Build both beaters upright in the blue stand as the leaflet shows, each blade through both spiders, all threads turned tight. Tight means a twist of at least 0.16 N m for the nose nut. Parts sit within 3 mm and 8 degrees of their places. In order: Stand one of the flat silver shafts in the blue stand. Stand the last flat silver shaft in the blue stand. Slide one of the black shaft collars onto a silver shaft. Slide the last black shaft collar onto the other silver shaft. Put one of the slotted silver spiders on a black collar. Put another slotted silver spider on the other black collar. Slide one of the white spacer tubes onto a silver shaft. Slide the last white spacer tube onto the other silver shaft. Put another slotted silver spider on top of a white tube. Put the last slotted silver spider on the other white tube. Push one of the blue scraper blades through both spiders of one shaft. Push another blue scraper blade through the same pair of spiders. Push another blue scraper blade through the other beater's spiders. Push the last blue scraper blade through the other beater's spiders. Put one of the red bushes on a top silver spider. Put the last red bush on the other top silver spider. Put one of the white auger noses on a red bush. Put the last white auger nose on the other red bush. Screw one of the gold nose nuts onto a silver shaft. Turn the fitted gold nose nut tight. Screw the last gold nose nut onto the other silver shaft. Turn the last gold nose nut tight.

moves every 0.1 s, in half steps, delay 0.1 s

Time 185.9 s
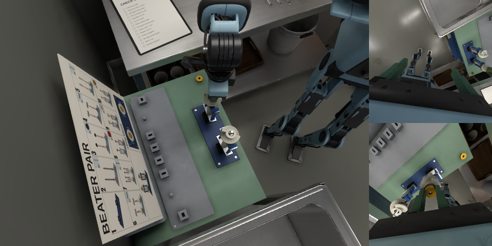C570 R516656329500600499515501599025e525593405 L617591275500600500406500534110e687565257

R500500500500612500500
R500500500500610500500
R500500500500610500500
R500500500500586500500
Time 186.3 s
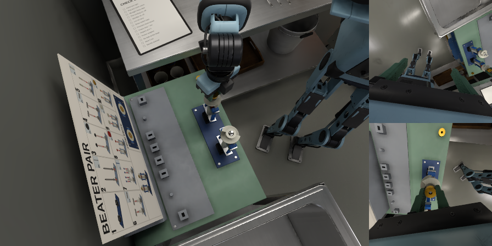C570 R516656329500600499584500555025e524592405 L617591275500600500406500534110e687565257

R500500500500542502500
hold
R500500500500502500500
hold
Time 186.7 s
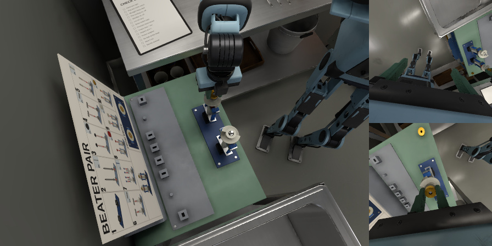C570 R516656329500600499598500519025e524592405 L617591275500600500406500534110e687565257

hold
R500500500500500500511
hold
hold
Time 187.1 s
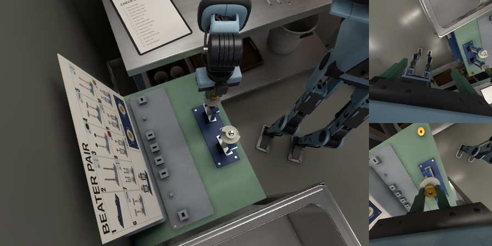C570 R516656329500600499598500518035e524592405 L617591275500600500406500534110e687565257

hold
R500500500500474500500
R500500500500430500500e500506504
R500500500500400500500
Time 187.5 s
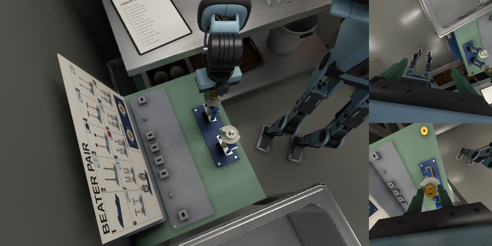C570 R516656329500600499595500532036e524592405 L617591275500600500406500534110e687565257

R500500500500390500500
R500500500500388500500
R500500500500388500500
R500500500500388500500
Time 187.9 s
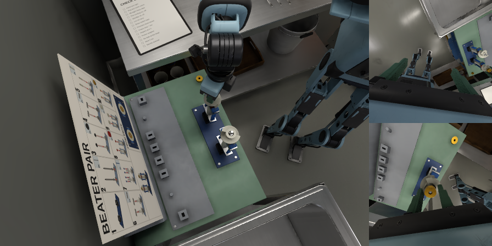C570 R516656329500600499541501591036e525592405 L617591275500600500406500534110e686565257

R500500500500390500500e500502502
R500500500502390500500
R500500500502388500500
R500500500500388500500
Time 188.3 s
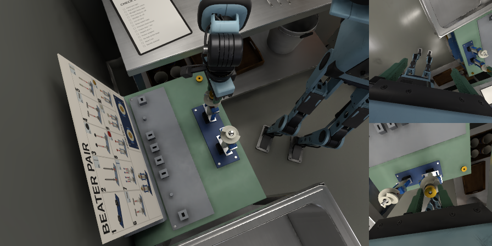C570 R516656329500600499460501592036e525592405 L617591275500600500406500534110e686565257

R500500500500390500500e500504504
R500500500500390500500
R500500500500388500500
R500500500500388500500
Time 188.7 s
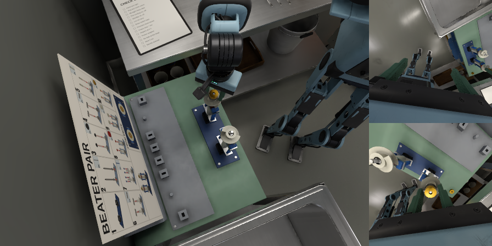C570 R516656329500600499405500531036e525592405 L617591275500600500406500534110e686565257

R500500500500390502500
R500500500502390502500
R500500500502388500500e498506500
R500500500500388500500
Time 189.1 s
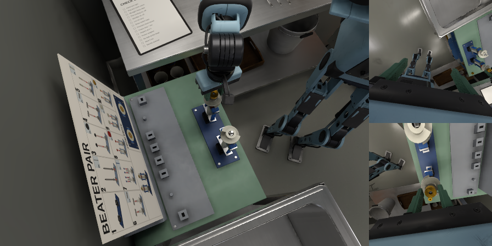C570 R516656329499600499413499451036e524592405 L617591275500600500406500534110e686565257

R500500500500390500500
R500502502502390500500
R500500500500388500500
R500500498500388500500
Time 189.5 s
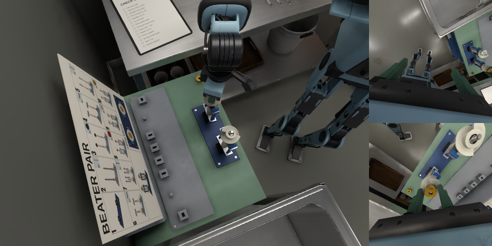C570 R516656329500600499478499402036e524592405 L617591275500600500406500534110e686565257

R500500500500390500500
R500500500500390500500e500506502
R500500500500388500500
R500500500500414500500
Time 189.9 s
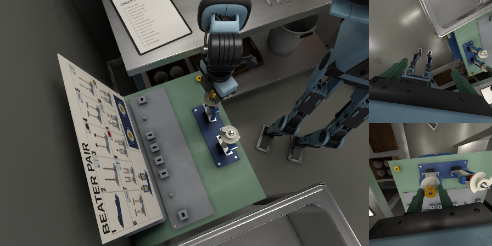C570 R516656329500600499558499419036e525592405 L617591275500600500406500534110e686565257

R500498500500458500500
R500500500500488500464
hold
R500500500500526500500
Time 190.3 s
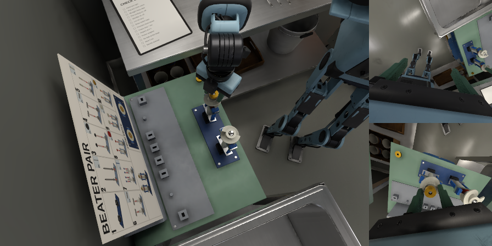C570 R516656329500600499579499439030e525592405 L617591275500600500406500534110e686565257

R500500500500570500500
R500500500500602500500
R500500500500612500500
R500500500500612500500e498506498
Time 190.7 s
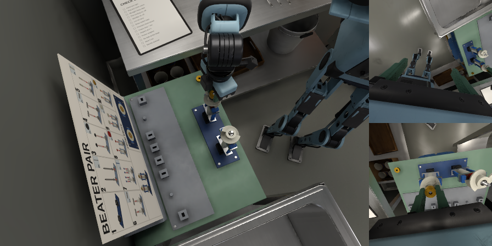C570 R516656329500600499535499406025e525592405 L617591275500600500406500534110e686565257

R500500500500612500500
R500500500500612500500
R500500500500612500500
R500500500498610500500
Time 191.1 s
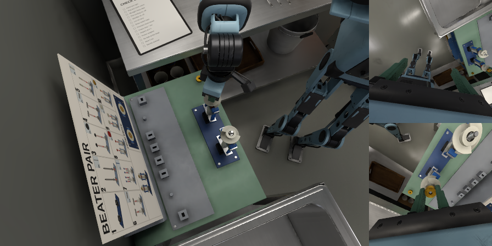C570 R516656329500600499454499411025e524592405 L617591275500600500406501534110e686565257

R500500500498610500500
R500500500500612500500
R500500500500610500500e498506498
R500500500498610500500
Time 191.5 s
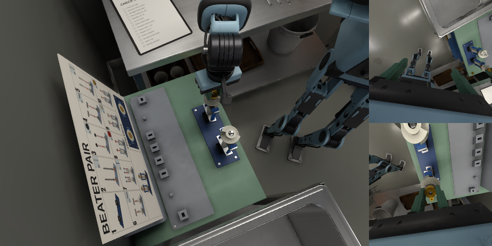C570 R516656329500600500403500474025e524591405 L617591275500600500406500534110e686565257

R500500500498612500500
R500500500500612500500
R500500500500612500500
R500500500500610500500
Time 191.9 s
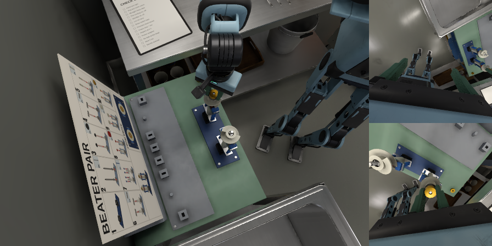C570 R516656329500600499416500555025e524592405 L617591275500600500406500534110e687565257

R500500500500610500500e500504504
R500500500500612500500
R500500500500612500500
R500500500500612502500
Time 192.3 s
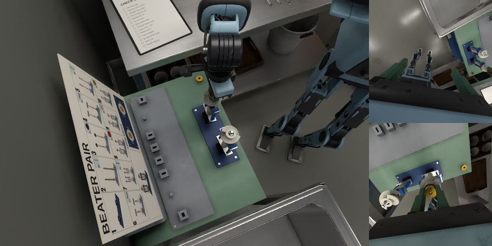C570 R516656329500600499484501599025e524592405 L617591275500600500406500534110e686565257

R500500500500610502500
R500500500498610500500e500506502
R500500500498612500500
R500500500500612500500
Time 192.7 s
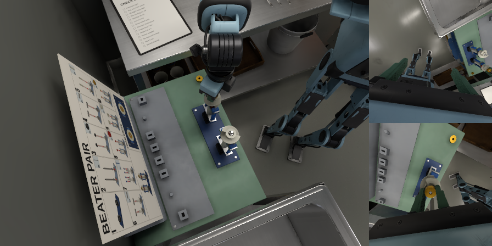C570 R516657329500600499563501578025e525592405 L617591275500600500406500534110e686565257

R500500500500610500500
R500500500500586502500
R500500500500542502500
hold
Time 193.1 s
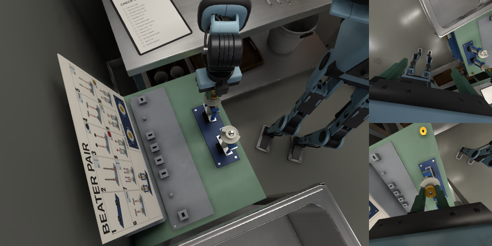C570 R516657329500600499598500520025e524592405 L617591275500600500406500534110e686565257

R500500500500502500500
hold
hold
R500500500500500500511
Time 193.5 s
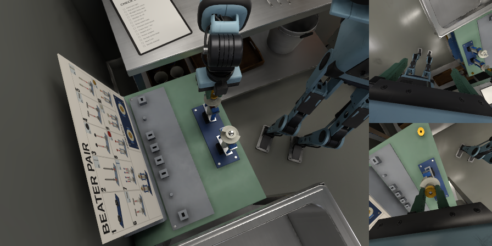C570 R516657329500600499598500518025e524592405 L617591275500600500406500534110e686565257

hold
hold
hold
R500500500500474500500
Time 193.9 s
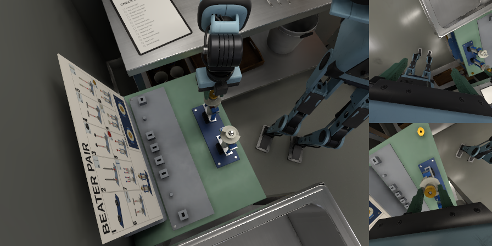C570 R516657329500600499598500518036e524592405 L617591275500600500406500534110e686565257

R500500500500430500500
R500500500500400500500e500504504
R500500500500390500500
R500500500500388500500
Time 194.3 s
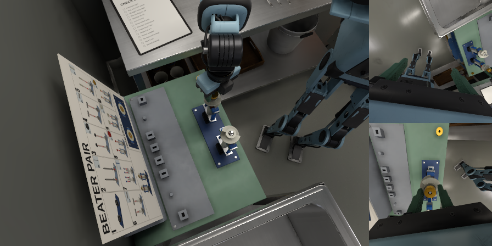C570 R516657329500600499575501567036e525592405 L617591275500600500406500534110e686565257

R500500500500388500500
R500500500500390500500
R500500500500390500500e500502502
R500502500500388500500
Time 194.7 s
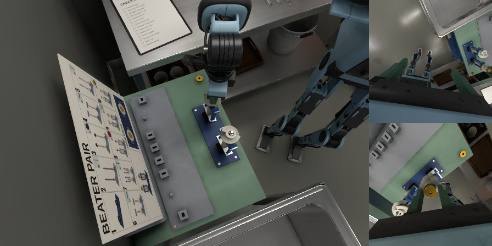C570 R516657329500600499501501600036e525592405 L617591275500600500406500534110e686565257

R500500500500388502500
R500500500502390502500
R500500500502388500500e498504498
R498500500500388500500
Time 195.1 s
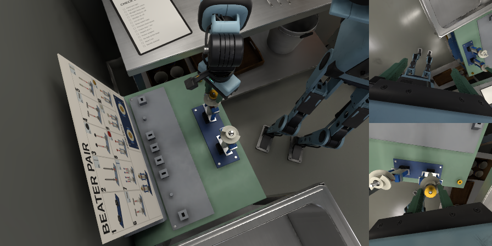C570 R516657329499600499426500567036e525592405 L617591275500600500406500534110e686565257

R498500500500390500500
R500500500502390500500
R502500500502388500500
R502500500500388500500
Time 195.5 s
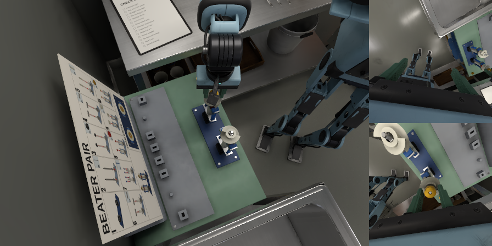C570 R516657329500600499400500490036e524592405 L617591275500600500406500534110e686565257

R500500500500390500500e500504504
R500500500500390500500
R500500500500388500500
R500500500500388500500
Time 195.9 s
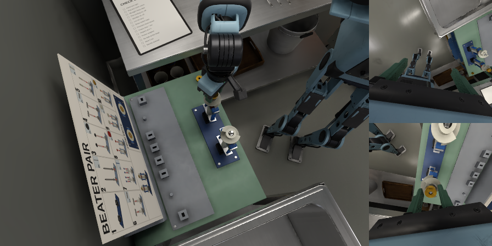C570 R516657329500600499440499420036e525592405 L617591275500600500406500534110e686565257

R500500500500388502500
R500500500500388502500e500502502
R500500500502390500500
R498500500502390500500
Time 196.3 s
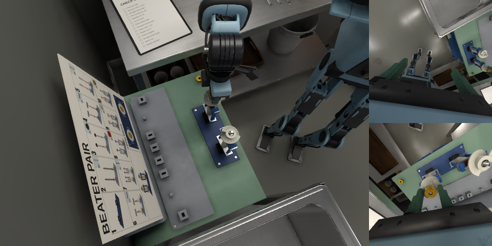C570 R516657329500600499520499402036e525592405 L617591275500600500406500534110e686565257

R500500500500388500500
R500500500500414500500
R500500500500458500500
R500500500500490500464
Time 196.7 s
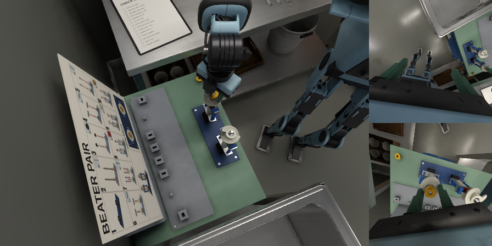C570 R516657329500600499578500438036e524591405 L617591275500600500406500534110e686565257

hold
R500500500500526500500e500506504
R500500500500568500500
R500500500500600500500
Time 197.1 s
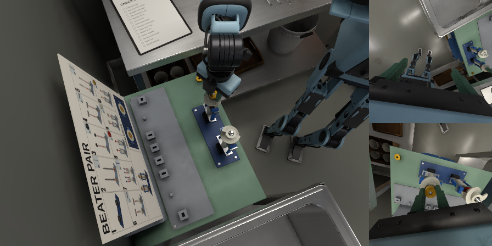C570 R516657329500600499569500428026e525592405 L617591275500600500406500534110e686565257

R500500500498610500500
R500500500498610500500
R500500500500608500500e498506498
R500500498500610500500
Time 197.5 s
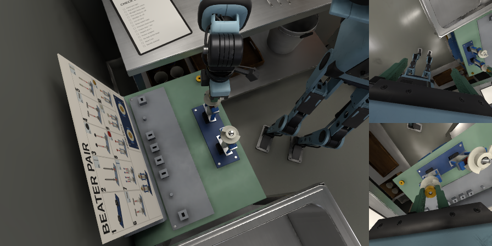C570 R516657329500600499496499400025e525592405 L617591275500600500406500534110e686565257

R500500498498610500500
R500500500498608500500
R500500500498610500500
R500500500498610500500
